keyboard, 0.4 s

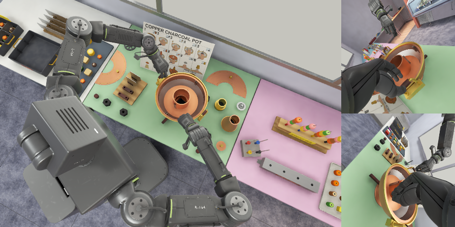R 72 1001 222, 19 97 17, -67 0 74, 0, tips 13 34 104, 20 42 106, 5 42 105, -8 34 55, -18 33 50. L -56 1004 494, 2 100 -3, -67 3 74, 19, tips 12 -23 105, 20 -55 105, 5 -55 105, -8 -35 53, -19 -34 47. Base. Camera 1228, 0 96 26, 100 0 0

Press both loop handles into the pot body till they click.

R> d68 r13 w40 k7 q4 j6 thumb 1 -1 0 index 1 1 0 middle 0 0 -1 ring 0 0 -3 little 1 0 -3 L> ring 0 1 0 little 0 0 1
